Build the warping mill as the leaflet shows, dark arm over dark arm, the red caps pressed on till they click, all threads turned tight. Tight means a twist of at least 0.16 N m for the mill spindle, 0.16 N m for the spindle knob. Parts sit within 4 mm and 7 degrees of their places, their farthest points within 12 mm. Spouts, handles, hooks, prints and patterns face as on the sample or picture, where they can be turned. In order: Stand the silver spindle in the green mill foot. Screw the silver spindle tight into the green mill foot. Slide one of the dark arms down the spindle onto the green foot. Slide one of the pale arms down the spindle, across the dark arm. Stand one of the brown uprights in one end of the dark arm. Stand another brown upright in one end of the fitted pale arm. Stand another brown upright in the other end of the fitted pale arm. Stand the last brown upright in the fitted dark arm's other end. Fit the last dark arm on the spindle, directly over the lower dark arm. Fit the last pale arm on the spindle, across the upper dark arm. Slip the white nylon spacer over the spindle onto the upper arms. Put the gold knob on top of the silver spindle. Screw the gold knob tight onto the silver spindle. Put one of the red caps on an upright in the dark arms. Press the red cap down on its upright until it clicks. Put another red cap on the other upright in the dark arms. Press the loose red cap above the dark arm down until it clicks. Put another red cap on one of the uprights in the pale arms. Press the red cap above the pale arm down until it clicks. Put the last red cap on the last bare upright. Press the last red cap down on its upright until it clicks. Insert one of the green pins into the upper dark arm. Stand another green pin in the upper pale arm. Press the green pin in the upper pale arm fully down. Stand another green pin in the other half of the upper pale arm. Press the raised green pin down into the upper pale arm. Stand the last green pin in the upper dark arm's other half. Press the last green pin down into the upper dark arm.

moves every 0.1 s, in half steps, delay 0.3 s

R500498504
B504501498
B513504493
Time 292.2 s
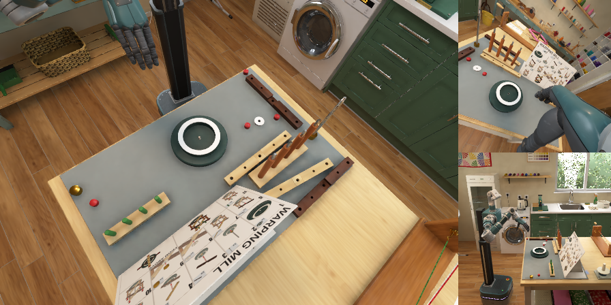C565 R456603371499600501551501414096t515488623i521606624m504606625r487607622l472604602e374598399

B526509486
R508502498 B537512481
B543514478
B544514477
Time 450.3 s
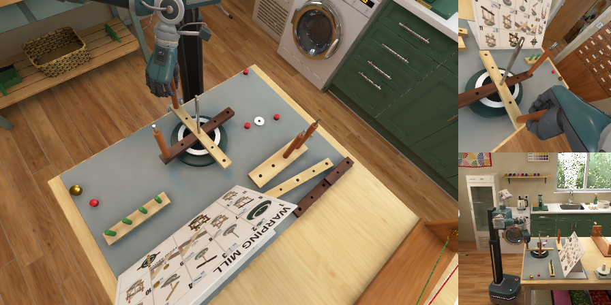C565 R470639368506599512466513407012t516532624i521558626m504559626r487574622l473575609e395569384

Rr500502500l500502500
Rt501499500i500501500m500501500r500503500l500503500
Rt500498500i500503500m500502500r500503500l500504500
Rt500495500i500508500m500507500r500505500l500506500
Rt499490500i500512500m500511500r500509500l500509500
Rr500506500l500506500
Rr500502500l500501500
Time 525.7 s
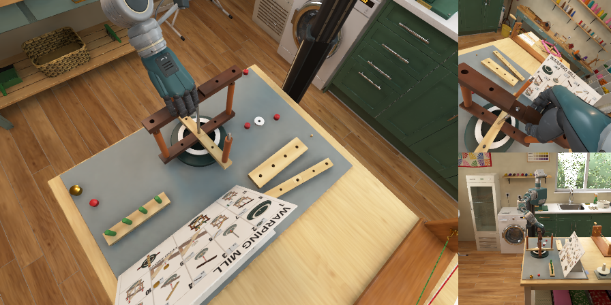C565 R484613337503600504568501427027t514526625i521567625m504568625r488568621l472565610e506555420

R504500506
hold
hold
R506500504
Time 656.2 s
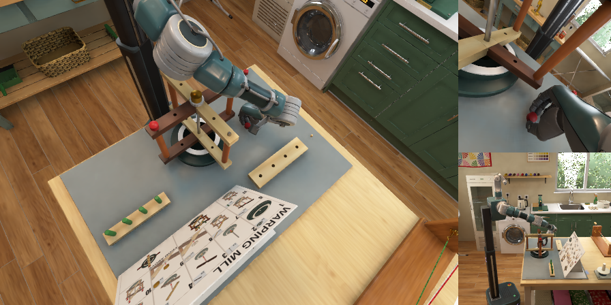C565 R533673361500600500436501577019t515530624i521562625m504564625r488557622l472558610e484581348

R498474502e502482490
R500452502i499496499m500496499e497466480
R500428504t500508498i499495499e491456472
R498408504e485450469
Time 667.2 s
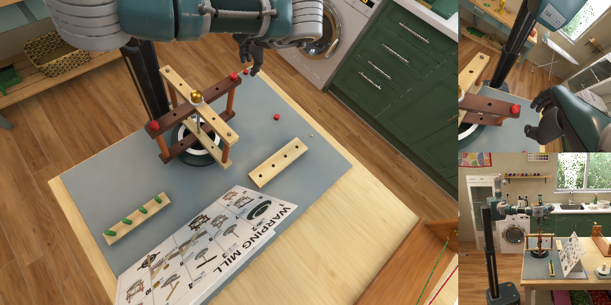C565 R526609367499600500466499594035t515522624i522572626m504572625r487572621l472573609e460546327

R573570515500542498500
R573570515500540498500
R567576515500538498500
R561580516498534498500
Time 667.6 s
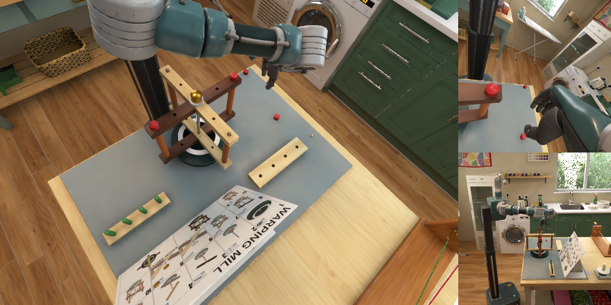C565 R542624370499600501497499600035t515522625i522572626m504572625r488572622l472574609e470552330

R549586514498528498500e535548533
R540592510500524498500e535552537
R528594507500518498500
R516592507498510498500
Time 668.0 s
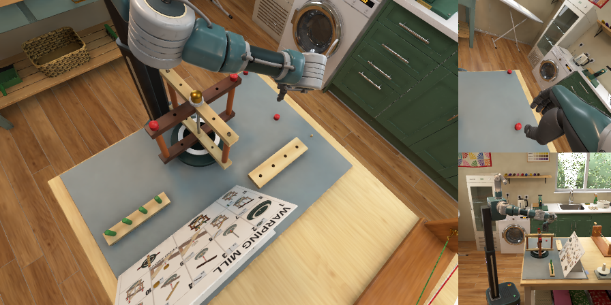C565 R557640373499600501524499597035t515522625i522572626m504572625r488572622l472574609e479562337

R506578506498504498500
R502554504
R498530502
R498512502
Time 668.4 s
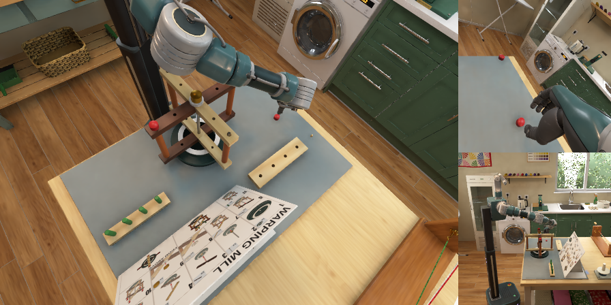C565 R562660374499600501535499594035t515522625i522572626m504572625r488572622l472574609e485574344

hold
R498498504
hold
R496504504
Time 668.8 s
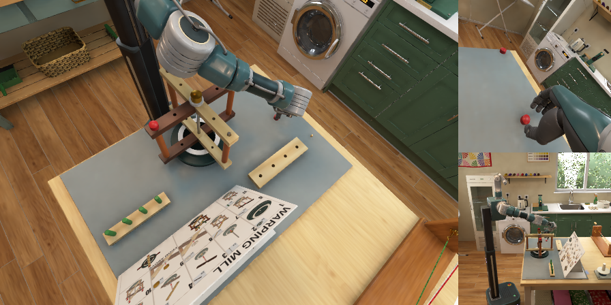C565 R563666374500600501535499594035t515522625i522572626m504572625r488572622l472574609e486579348

R494516502
R494524502
R496524502
R498518504e509510514
R498516504e509506514
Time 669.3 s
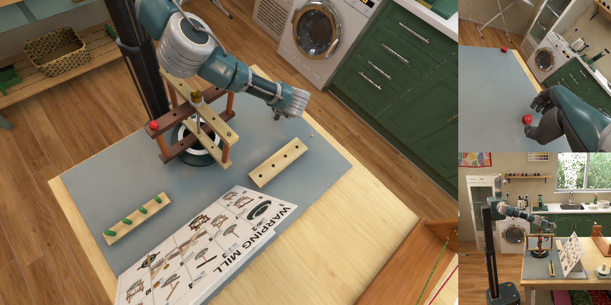C565 R562669374500600501535500594035t515522625i522572626m504572625r488572622l472574609e486580349

R500510502
hold
hold
hold
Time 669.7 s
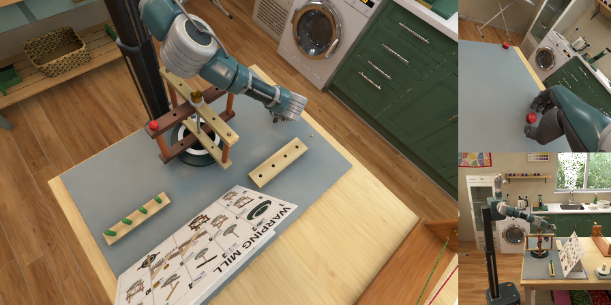C565 R562673374500600501535499594035t515522625i522572626m504572625r488572622l472574609e487583351

hold
Rt500504500i499496500m500497500r500497500l500497500
Rt500506500i499494500m500495500r500495500l500495500
Ri500494500m500495500r500495500l500495500
Rt500505500i500493500m500495500r500495500l500495500
Rt500505500i500493500m500495500r500495500l500495500
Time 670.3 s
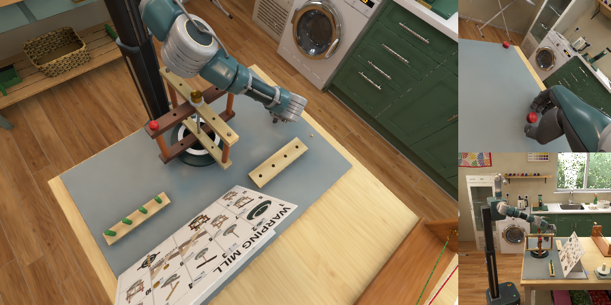C565 R562674374500600501535499594031t515524625i521570626m504570625r488570622l472572609e487583351

Ri500493500m500495500r500495500l500495500
Rt500505500i500493500m500495500r500495500l501495500
Rt500499500i500499499m500495500r500495500l501495500
Rt500504499i500496499m500499500r500493500l500493500
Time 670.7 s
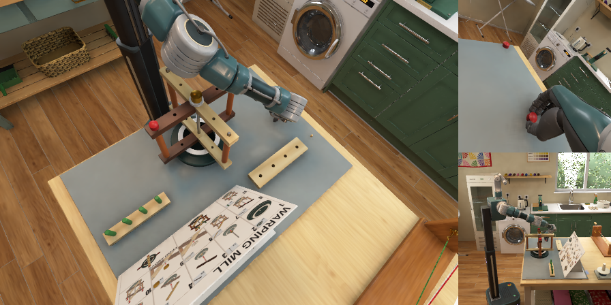C565 R562674374500600501535499594018t515530625i521562626m504563625r488564622l472566609e487583351

Rt501510497i500494498m500499499r500494500l500494500
Rt501514496i500493498
Rm501497499
R498496504i499492497m501496498r500499500l500499500
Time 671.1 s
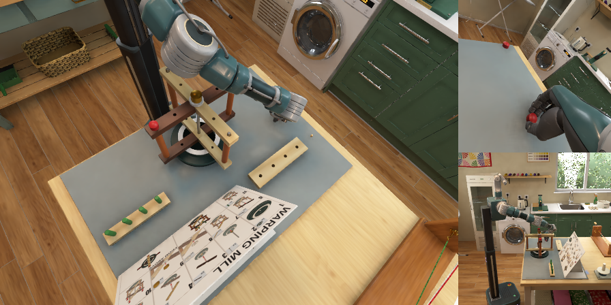C565 R562673374500600501535500594016t515529625i521559626m504561626r487557622l472558609e487583351

R498482504
R498462502m500495498
R494436500
R490414494t502512497
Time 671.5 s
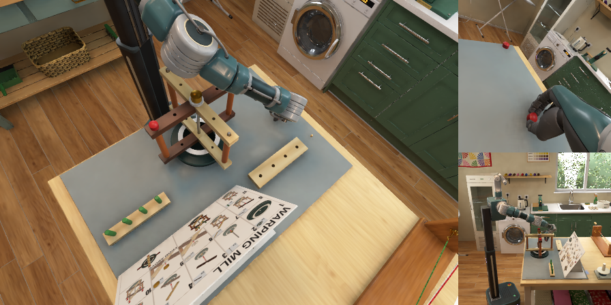C565 R562673374500600501535500594014t515531624i522559626m504562626r488554622l472556609e487583351

R481402485t502513497e474436453
R471400475e464432451
R461406465500500500500t501514496i499491497e452440452
R452414454t501515495m500495498e442450454
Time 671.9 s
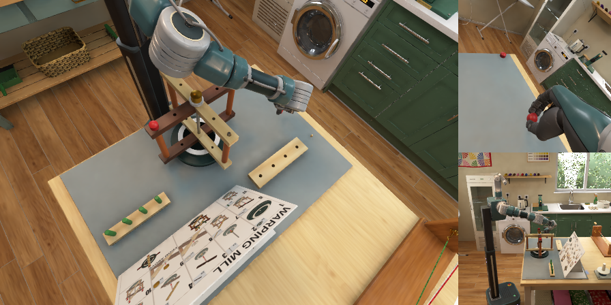C565 R561658373500600500535500594014t515531624i521559626m504561625r488554622l472555609e484575344

R444424446e438458458
R440432440i499490497e433466463
R438436438e435466468
R438438438
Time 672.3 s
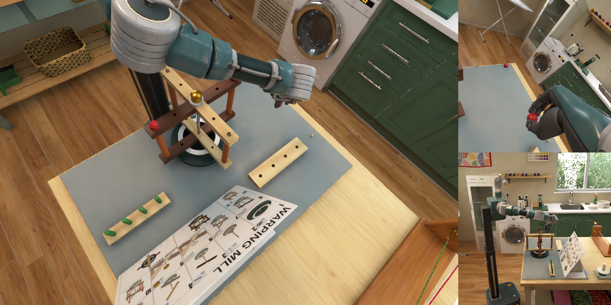C565 R552638363501600500535500594013t515532624i521559626m504562625r488554622l472555609e473561333

R438438438
R436440438
R438438438
R438436438
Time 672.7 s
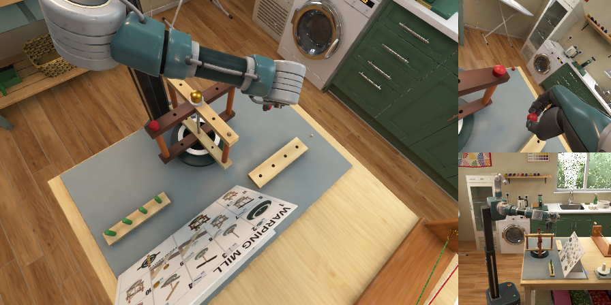C565 R538625349500600500535499594013t515532624i521559626m503562625r488554622l472555609e457553325

R438438436e446478494
R438440438e450480496
R444454446e460490498
R452474454e470496499
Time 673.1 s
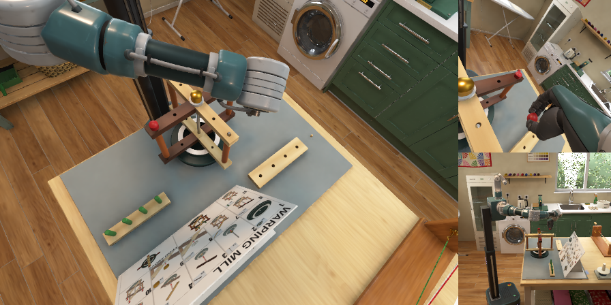C565 R525611335501600500535499594013t515532624i521559626m503562625r488554622l472555609e442549322

R467504467
R477532481
R488544492
R496538500
